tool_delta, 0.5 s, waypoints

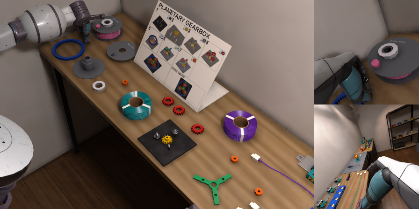R 219 869 325, 65 62 43, 54 2 -84, 119, tips 21 -14 152, 30 130 154, 6 130 155. L -347 1142 1549, 0 100 2, 30 2 -95, 19, tips 24 -31 134, 25 -85 135, 9 -55 93. Base. Camera 1143, 0 72 69, 100 0 0

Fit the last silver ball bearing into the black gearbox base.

R500500500 L500500503500500500501t500501500i500499501m500500500 B500500500
